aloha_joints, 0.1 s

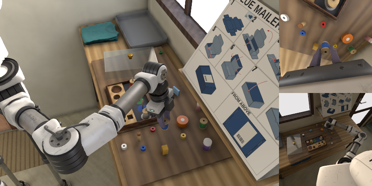R joints 49 99 -88 107 -93 88 -90, 761 20 122, 18 -10 -98, 52 85 1, 29. Torso joints 602. Base. Camera 700 -580 877, -3 70 -71, 100 2 -3
[0.854, 1.733, -1.542, 1.866, -1.616, 1.540, -1.573, 0.27, 0.602, 0.000, 0.000, 0.000]

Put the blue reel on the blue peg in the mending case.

[0.789, 1.751, -1.530, 1.934, -1.593, 1.560, -1.441, 0.21, 0.602, 0.000, 0.000, 0.000]
